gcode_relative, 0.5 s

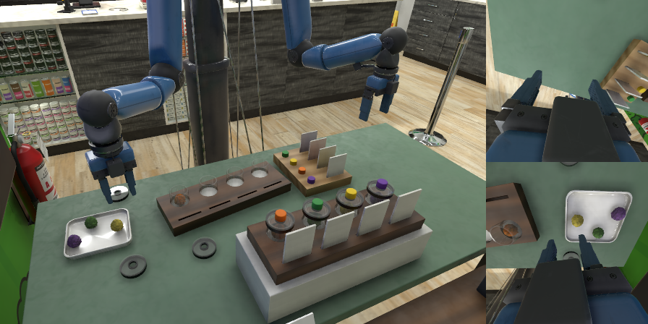R 333 -497 956, 1 1 -100, -2 -100 -1, 46. L 455 296 1012, 0 0 -100, 0 -100 0, 94. Base. Camera 1001 -597 1466, -68 47 -56, 56 83 1

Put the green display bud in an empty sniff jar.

T1 G91 G1 X-23.9 Y-82.9 Z-31.2 A-0.1 B-0.1 C-1.7 S45.7
